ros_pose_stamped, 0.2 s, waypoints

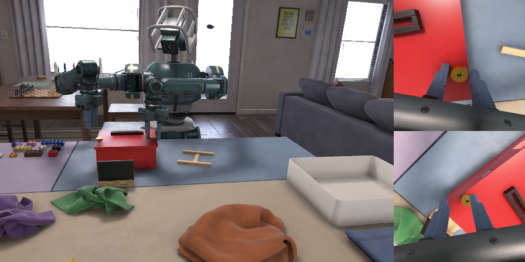R 459 -362 174, -1 0 -100, -90 43 1, 33. L 456 -128 119, 1 -1 -100, 36 93 0, 33. Base. Camera 1606 -183 507, -94 19 -30, 18 98 4
right_pose: {position: {x: 0.4585, y: -0.3620, z: 0.1740}, orientation: {x: 0.533, y: -0.846, z: -0.003, w: 0.003}}
right_gripper: {position: 0.0333}
left_pose: {position: {x: 0.4559, y: -0.1281, z: 0.1185}, orientation: {x: 0.182, y: 0.983, z: -0.003, w: 0.003}}
left_gripper: {position: 0.0334}
base: {forward: 0.0000, left: 0.0000, turn_left: 0.000}

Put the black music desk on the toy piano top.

left_pose: {position: {x: 0.4558, y: -0.1280, z: 0.1186}, orientation: {x: 0.182, y: 0.983, z: -0.003, w: 0.003}}
base: {forward: 0.0000, left: -0.0001, turn_left: 0.000}
